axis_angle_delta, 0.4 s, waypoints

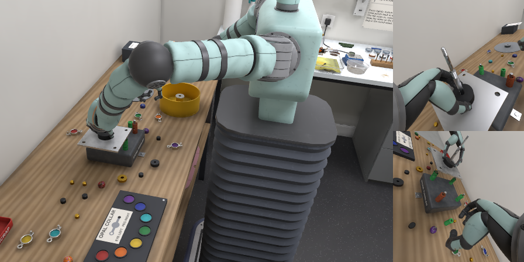R 420 -56 133, 0 0 -100, 83 55 0, 19, tips 14 17 91, 14 62 92, 6 36 63. L 497 187 143, -16 -42 -89, -94 35 0, 41, tips 12 -14 104, 20 -67 105, 5 -67 105. Base. Camera 99 1081 822, 10 -82 -57, -98 -17 7

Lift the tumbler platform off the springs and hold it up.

right position: 0.0 0.0 0.0; gripper: 7.3; thumb: -0.1 -2.6 1.3; index: 0.4 2.5 1.3; middle: -0.1 4.2 4.2
left position: 0.0 0.0 0.1; rotation: 0.02 -0.10 0.99 0.5; gripper: 2.6; thumb: 0.3 -3.3 -1.0; index: -0.2 1.7 -0.3; middle: 0.0 1.7 -0.5
base: 0.0 0.0 0.0
